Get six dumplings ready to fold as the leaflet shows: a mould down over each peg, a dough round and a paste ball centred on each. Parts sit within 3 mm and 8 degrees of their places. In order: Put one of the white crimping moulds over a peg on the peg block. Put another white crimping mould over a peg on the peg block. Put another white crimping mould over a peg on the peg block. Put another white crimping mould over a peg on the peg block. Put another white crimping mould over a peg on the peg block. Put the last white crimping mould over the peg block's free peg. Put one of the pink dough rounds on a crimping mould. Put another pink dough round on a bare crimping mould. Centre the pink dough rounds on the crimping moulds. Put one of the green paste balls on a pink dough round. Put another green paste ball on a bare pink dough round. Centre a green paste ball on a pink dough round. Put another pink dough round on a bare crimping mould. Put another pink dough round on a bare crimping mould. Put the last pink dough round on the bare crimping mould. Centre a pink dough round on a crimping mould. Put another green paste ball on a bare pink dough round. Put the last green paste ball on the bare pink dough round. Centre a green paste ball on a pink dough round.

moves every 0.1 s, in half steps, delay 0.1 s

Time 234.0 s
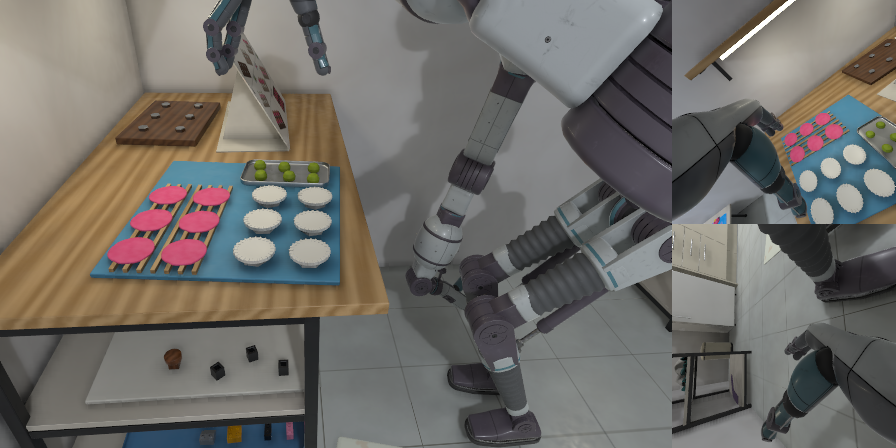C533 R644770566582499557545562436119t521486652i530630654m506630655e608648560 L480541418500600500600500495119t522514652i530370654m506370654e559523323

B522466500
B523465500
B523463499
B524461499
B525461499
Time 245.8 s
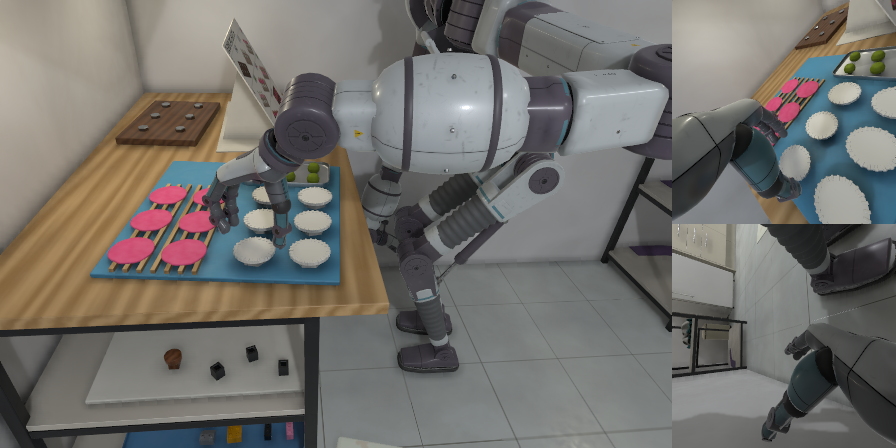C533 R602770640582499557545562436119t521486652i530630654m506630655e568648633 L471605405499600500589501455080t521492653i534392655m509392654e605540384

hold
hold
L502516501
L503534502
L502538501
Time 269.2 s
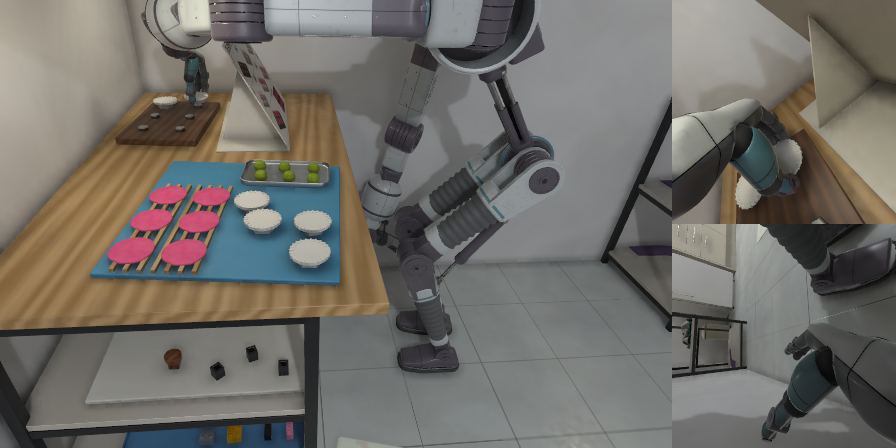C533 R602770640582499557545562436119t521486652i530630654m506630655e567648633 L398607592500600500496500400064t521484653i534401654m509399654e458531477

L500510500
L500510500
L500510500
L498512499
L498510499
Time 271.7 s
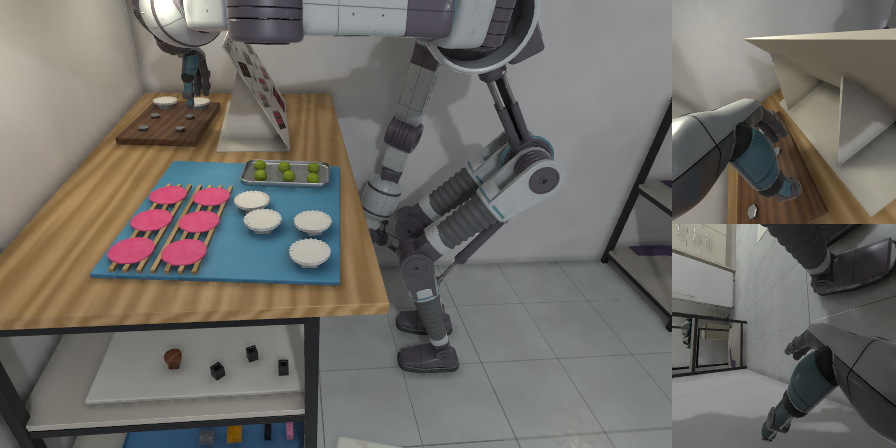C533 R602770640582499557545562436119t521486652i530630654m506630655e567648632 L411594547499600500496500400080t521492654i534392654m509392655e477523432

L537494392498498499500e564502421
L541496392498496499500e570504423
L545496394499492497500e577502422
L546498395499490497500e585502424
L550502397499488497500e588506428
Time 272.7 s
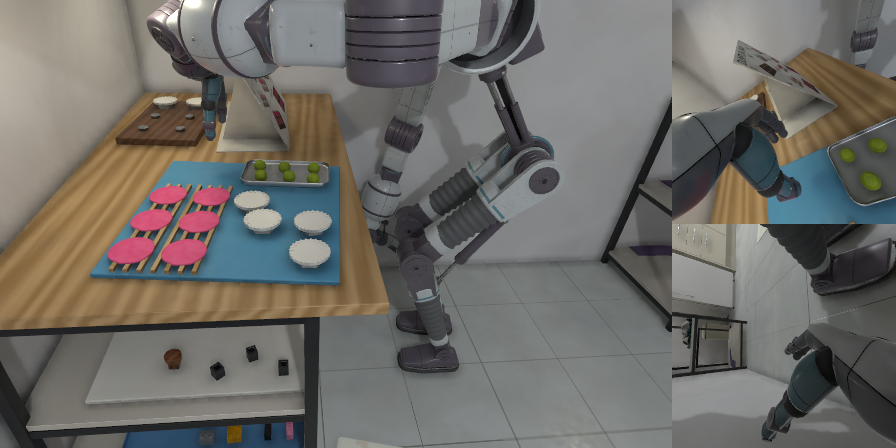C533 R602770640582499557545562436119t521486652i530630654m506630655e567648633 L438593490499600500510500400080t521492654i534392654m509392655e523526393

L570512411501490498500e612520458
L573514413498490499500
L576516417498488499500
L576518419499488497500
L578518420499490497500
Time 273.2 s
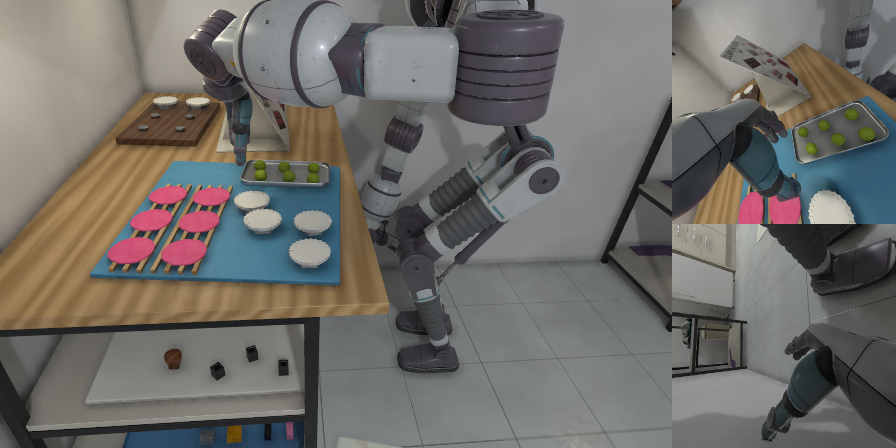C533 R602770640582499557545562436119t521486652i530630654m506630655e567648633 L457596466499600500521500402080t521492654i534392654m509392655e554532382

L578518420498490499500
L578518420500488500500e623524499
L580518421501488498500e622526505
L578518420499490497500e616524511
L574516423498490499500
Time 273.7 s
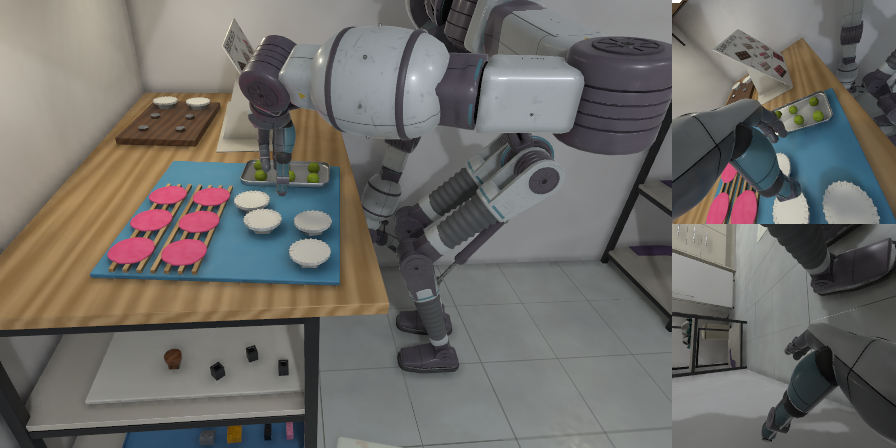C533 R602770640582499557545562436119t521486652i530630654m506630655e567648633 L479601445499600500531501405080t521492654i534392654m509392655e587538380

L565516436499490497500
L551512451499494497500
L530508469
L514506483
L507504492
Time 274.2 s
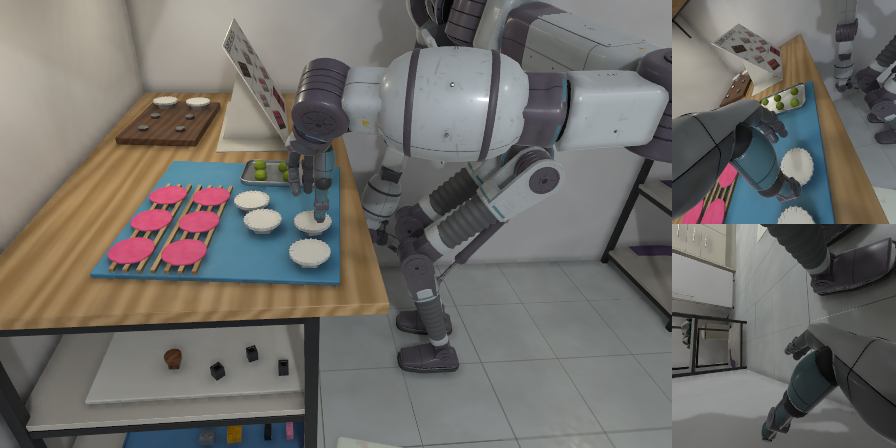C533 R602770640582499557545562436119t521486652i530630654m506630655e567648632 L494604431500600500537500407080t521492654i534392654m509392655e609541385

L501502498500498500500
L500500500
hold
hold
hold
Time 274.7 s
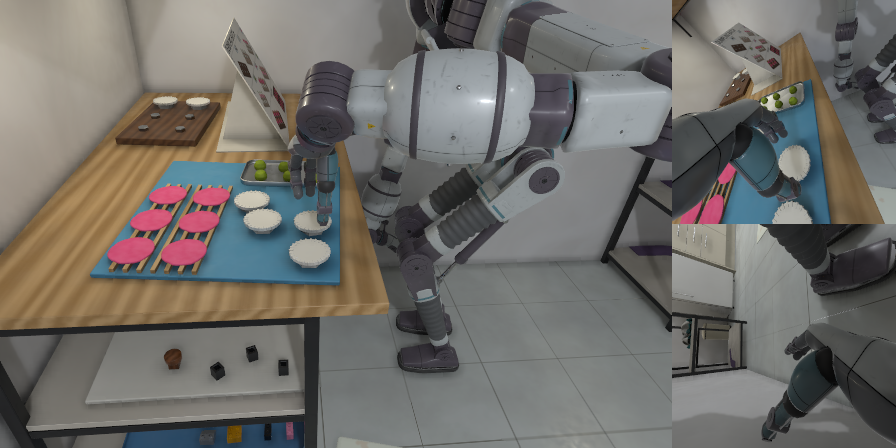C533 R602770640582499557545562436119t521486652i530630654m506630655e567648632 L495605429500600500538500407080t521492654i534392654m509392655e610541385

L497516501
L497532501e494506499
L499538502
L500532500i500502500m500502500
L500520500t500501500i500501500m499500500
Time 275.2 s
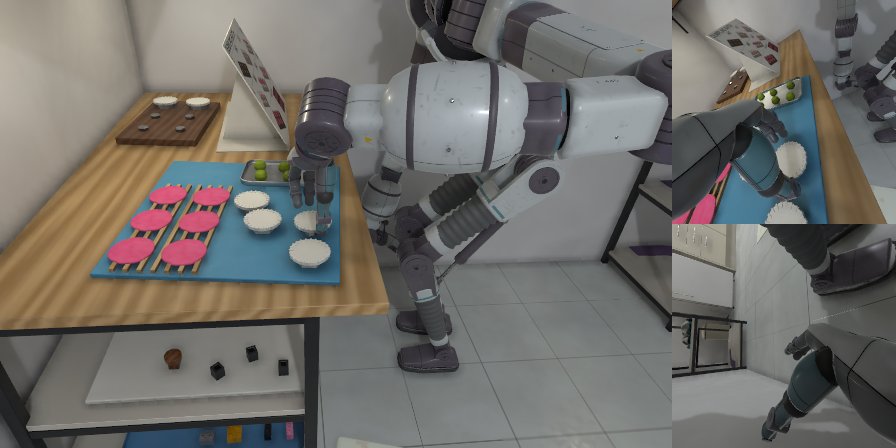C533 R602770640582500557545562436119t521486652i530630654m506630655e567648633 L494611430500600500538500407079t521492654i534392654m509392655e609541385

L500512500t500497500i500502500m500502500
Lt500500499
L500502500t500497500m500502500
Lt500497500i500503500m500503500
Lt500499500i500502500m500501500
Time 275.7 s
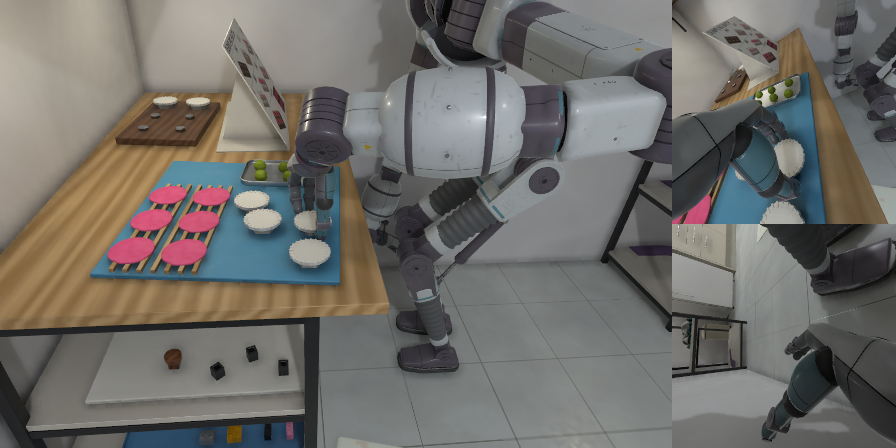C533 R602770640582499557545562436119t521486652i530630654m506630655e567648633 L494613430500600500538500407075t522490653i534394654m509394655e609541385

Lt500497500i500504500m500504500
Lt500494500i500507500m500507500
Lt500490500i500505500m500510500
Lt500501500i501500500m500505500
Lt500497500i500502500m500501499
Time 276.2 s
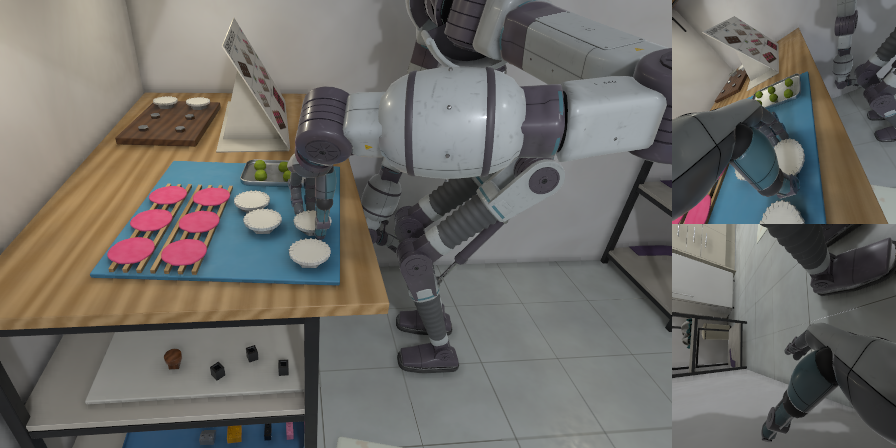C533 R602770640582499557545562436119t521486652i530630654m506630655e567648633 L494613430500600500538500407065t522486654i534400655m509401655e609541385

Lt500491500i499505500m500503499
Lt501485499i499507500m500505499
Lt501485499m500506499
Lt501485498i500508499m500508498
hold
hold
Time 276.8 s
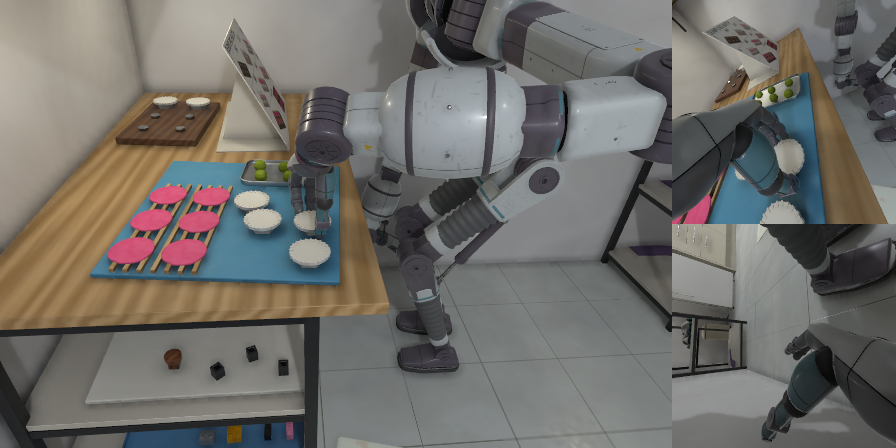C533 R602770640582499557545562436119t521486652i530630654m506630655e567648633 L495613430500600500538500407064t522485654i534400655m509401655e609541385

L500482500
L497462501
L483446513e486502496
L466442531e459500490
L442460549e428490484
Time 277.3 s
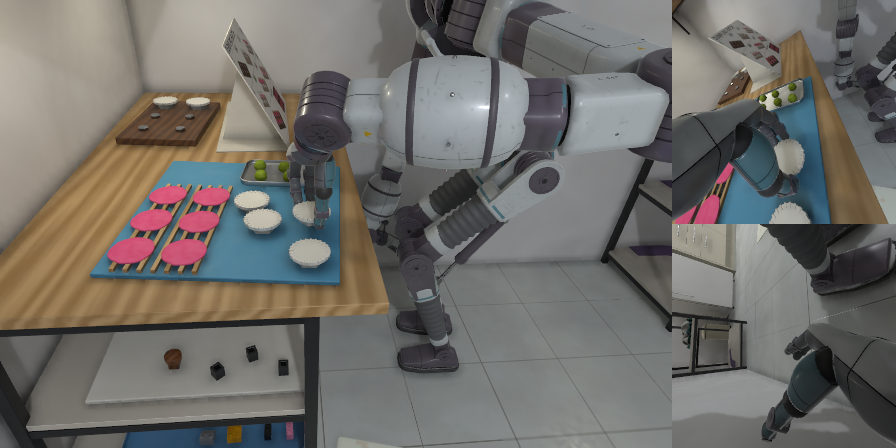C533 R602770640582499557545562436119t521486652i530630654m506630655e567648633 L494608430500600500538500407064t522485653i534401655m509402654e608541384

L424482565e403484481
L416494569500502500500e389484485
L416498569
L416498569
L416500569
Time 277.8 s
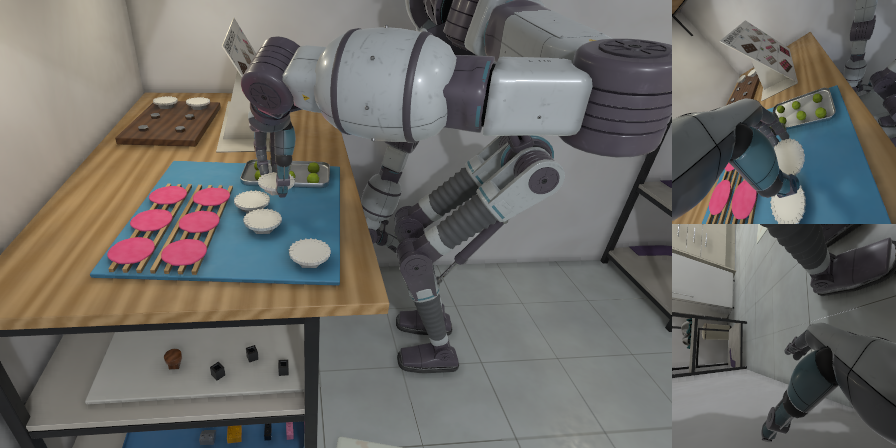C533 R602770640583499556544562436119t521486652i530630654m506630655e567648633 L474601446500600500537500407063t522485653i534401655m509402654e583537380

L415500571
L415500571
L417500572
L419500573
L420500574e391482529
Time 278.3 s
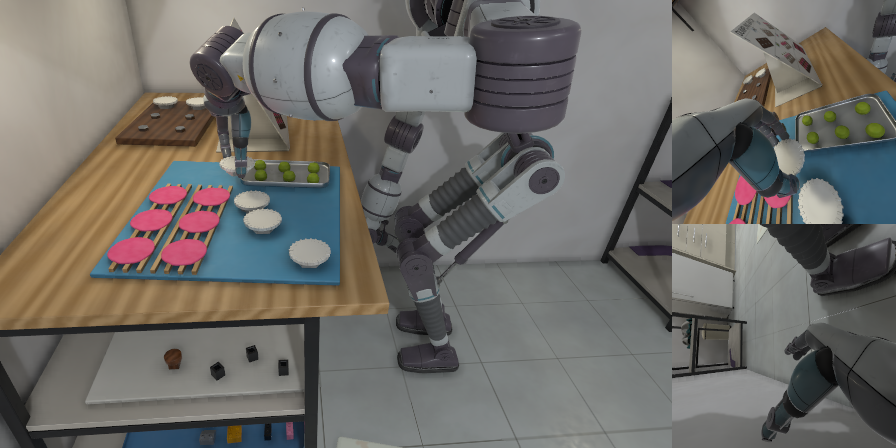C533 R602770640583499557544562436119t521486652i530630654m506630655e567648633 L451601465501600500537499407063t522485653i534401655m509402654e553532382

L421500577e394478536
L423498578501502503500e399484539
L425500579e401488544
L426502580e406488547
L428500581e406488555
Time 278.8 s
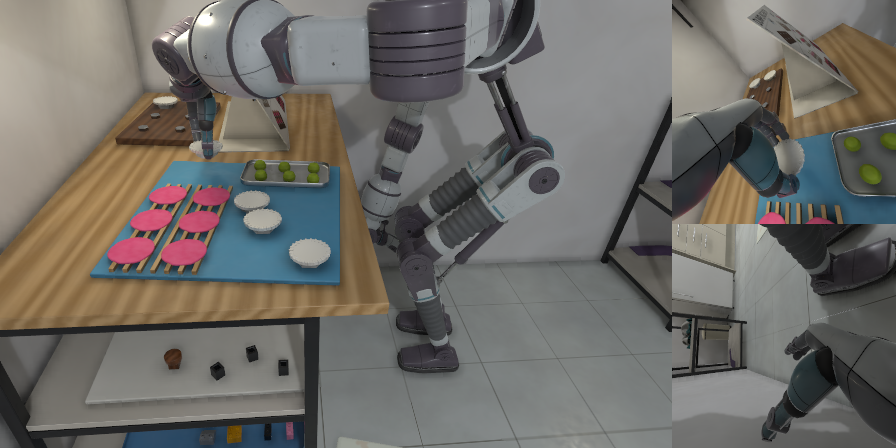C533 R602770640583500556544562436119t521486652i530630654m506630655e567648633 L431601485501600500536500407063t522485653i534401655m509402654e524528392

L432500583e413492556
L432500586e414492561
L434502587e415494567
L436500588e422496568
L437500589e424498572
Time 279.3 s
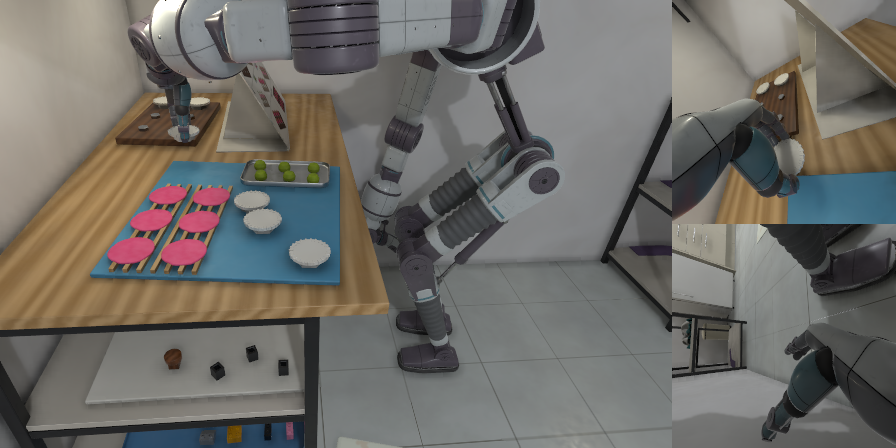C533 R602770640583500556544562436119t521486652i530630654m506630655e567648633 L412601507501600500536499407063t522485653i534401655m509402654e499525408

L439500590e429496575
Re499500497 L441500591502502501500e431500580
L440498592e433502584
L443502592e440502583
L443500592
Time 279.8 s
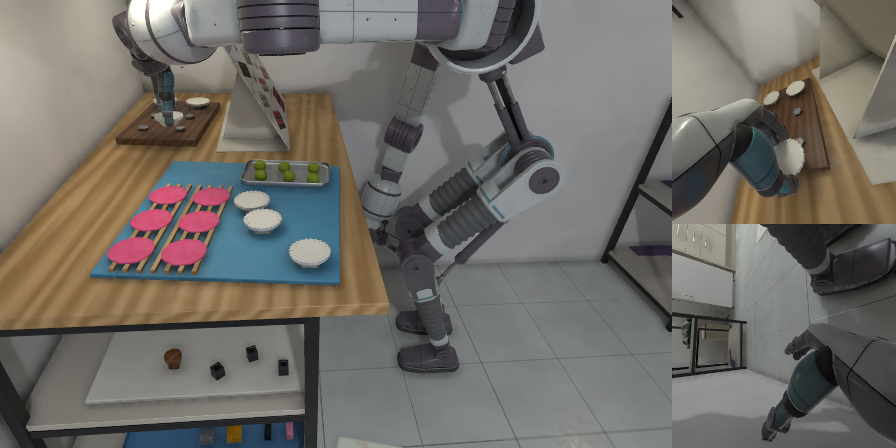C533 R602770640583500556544562436119t521486652i530630654m506630655e567648633 L396601531501600500535500406063t522485653i534401655m509402654e480525428

L443500592
L443502592e450508596
L444502590e457504595
L447506585
L458514566
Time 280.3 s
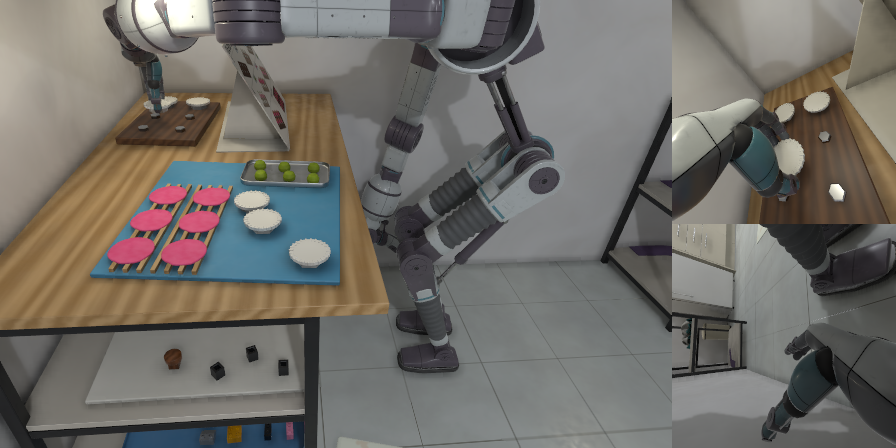C533 R602770640582500557544562436119t521486652i530630654m506630655e567648633 L380601556501600500535500406063t522485653i534401655m509402654e465527453

L471524543
L485522519
L495516504
hold
hold
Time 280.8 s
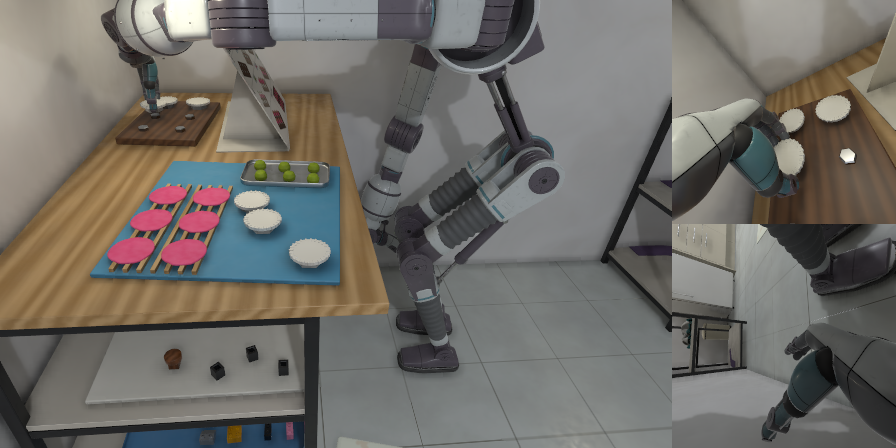C533 R602770640582500557545562436119t521486652i530630654m506630655e567648633 L373606566500600500535500406063t522485653i534401655m509402654e461532466

hold
hold
L500502500
L500506500
L499510502
L497510501
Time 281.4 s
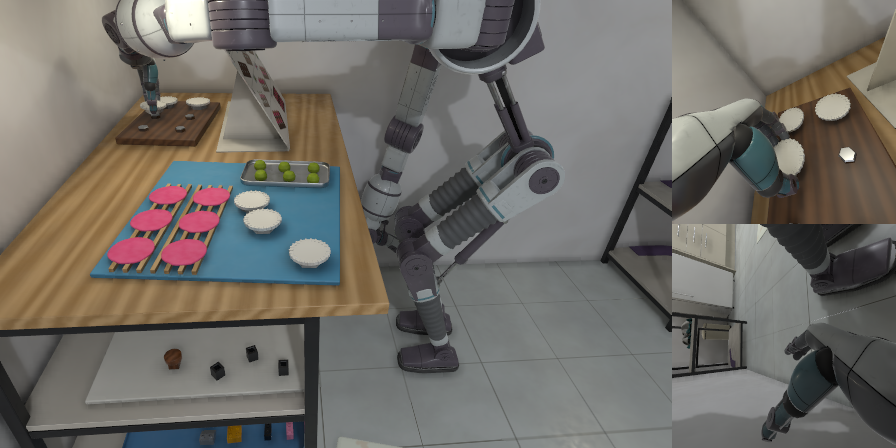C533 R602770640582499557545562436119t521486652i530630654m506630655e567648633 L373607566500600500535500406063t522485653i534401655m509402654e461532466

L497510501
L500512500
L500512500m499506500
L501512498e499498502
L500514500
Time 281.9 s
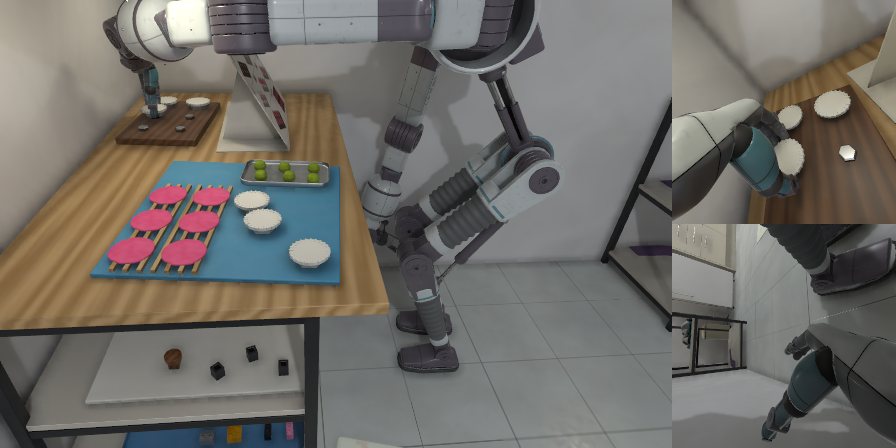C533 R602770640582499557545562436119t521486652i530630654m506630655e567648633 L373609566500600500535500406063t522486653i534401654m509402654e461534466

L500500500
hold
hold
hold
L500502500
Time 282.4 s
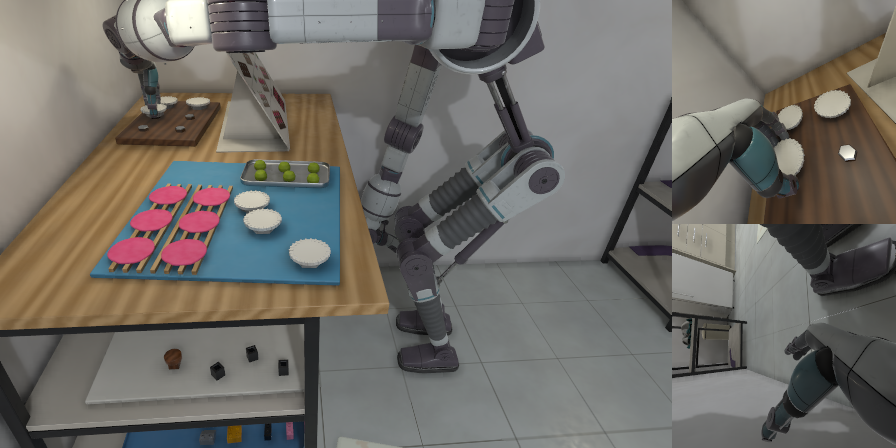C533 R602770640582499557545562436119t521486652i530630654m506630655e567648632 L373609566500600500535500406063t521485653i534401654m508402655e461533466

hold
Lt502488500i499506500m500505499
Lt501495500i500502500m500502500
L501500498t500501500i500499500m500499500
L501498498
L500496500t500501500m500499500
L500488500t500501500i500499500m500499500
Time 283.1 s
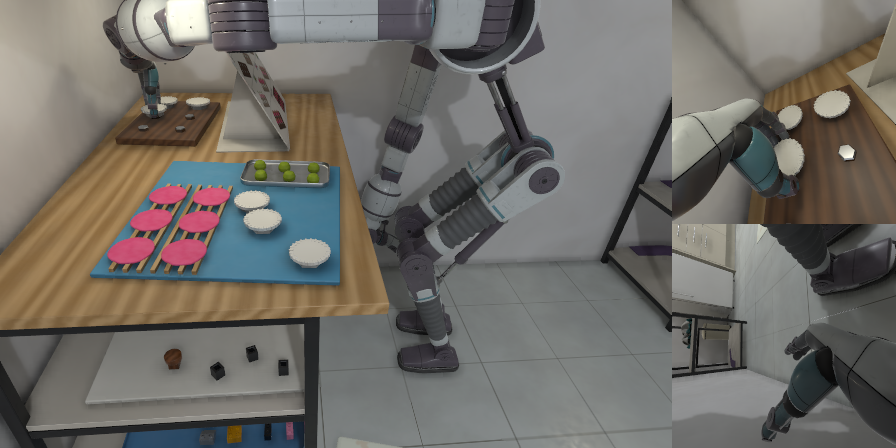C533 R602770640582499557545562436119t521486652i530630654m506630655e567648632 L373609566500600500535500406067t521487653i534400655m509400655e461533466

L501476498t500502500i500497500m500497500
L507458488t500506500i500493500m500493500
L517448475i500493500m500493500
L536456449t500503500i499496500m500495499
L553474424e533474411
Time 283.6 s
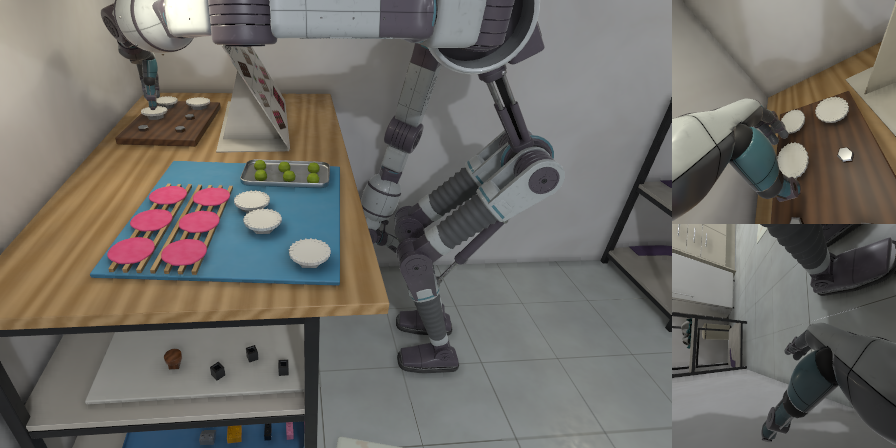C533 R602770640582499557545562436119t521486652i530630654m506630655e567648632 L374603565500600500535500406076t521491653i534395655m509395655e462529462

Re501500503 L562488409e544480399
L566496406e549490399
L564500405e553492404
L564504405e558496407
L565500408e560498412
